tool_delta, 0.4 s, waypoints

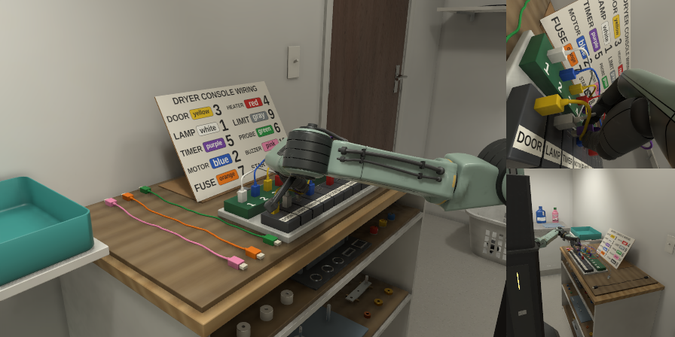R 99 326 847, 40 73 56, -52 -32 79, 0, tips 15 46 148, 24 70 150, 8 54 76, -13 51 67. Base. Camera 1267, 0 32 95, 100 0 0

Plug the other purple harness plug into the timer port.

R504497505500500502500t509532486i504467484m500500500r500499501
